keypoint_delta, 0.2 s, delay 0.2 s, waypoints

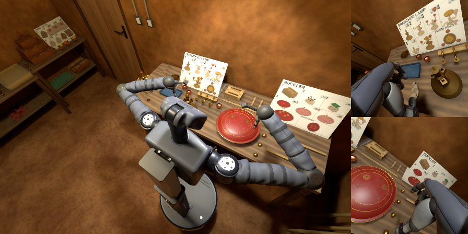R 386 853 564, -1 100 0, 61 1 79, 61, tips 15 -5 124, 15 98 126, 6 44 75, -10 40 66, -21 39 59. L -103 879 876, 0 100 0, -7 0 -100, 29, tips 15 -16 107, 16 -77 108, 6 -43 74, -10 -40 66, -21 -39 59. Base. Camera 1165, -10 80 59, 99 12 0

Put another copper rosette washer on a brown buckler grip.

R500500499497500498503499505t500500500i500500500m500500500r500500501l501500499 L411504545501500494498500504t500500500m500500499r500500500l501500500 B500500499
